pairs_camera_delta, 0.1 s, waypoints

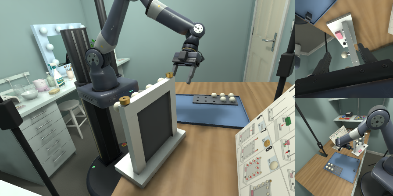R 142 -78 657, -31 95 -7, 73 19 -65, 72. Base. Camera 454, -12 -90 -43

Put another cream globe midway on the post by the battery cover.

position x=+60 y=-5 z=+61 rotation rx=+10.8 ry=+8.8 rz=-11.0 grip=-33 | base forward=+0 left=+0 turn_left=+0.0
